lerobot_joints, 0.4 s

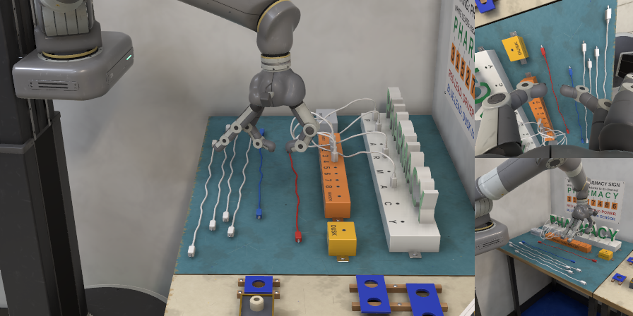R joints 67 58 69 109 132 -74 61, 571 -172 979, 5 -7 -100, -99 15 -6, 21, tips 0 -24 158, 30 125 156, 0 21 160, -30 125 157. Torso joints 838. Base. Camera 768 -1593 1660, -18 88 -44, 98 18 -3
{"j1.pos": 67.1, "j2.pos": 58.2, "j3.pos": 69.5, "j4.pos": 108.5, "j5.pos": 131.8, "j6.pos": -73.7, "j7.pos": 60.8, "grip.pos": 14, "thumb_x.pos": 0.0, "thumb_y.pos": -23.5, "thumb_z.pos": 158.0, "index_x.pos": 30.3, "index_y.pos": 125.3, "index_z.pos": 156.5, "middle_x.pos": 0.0, "middle_y.pos": 21.1, "middle_z.pos": 159.9, "ring_x.pos": -30.3, "ring_y.pos": 124.9, "ring_z.pos": 156.9, "t1.pos": 837.7, "forward.pos": 0.0, "left.pos": 0.0, "turn_left.pos": 0.0}

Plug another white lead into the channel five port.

{"j1.pos": 74.9, "j2.pos": 64.7, "j3.pos": 67.1, "j4.pos": 112.6, "j5.pos": 128.4, "j6.pos": -75.0, "j7.pos": 47.9, "grip.pos": 14, "thumb_x.pos": 0.0, "thumb_y.pos": -23.5, "thumb_z.pos": 158.0, "index_x.pos": 30.3, "index_y.pos": 126.0, "index_z.pos": 156.0, "middle_x.pos": 0.0, "middle_y.pos": 21.0, "middle_z.pos": 159.9, "ring_x.pos": -30.3, "ring_y.pos": 124.8, "ring_z.pos": 156.9, "t1.pos": 837.9, "forward.pos": 0.0, "left.pos": 0.0, "turn_left.pos": 0.0}
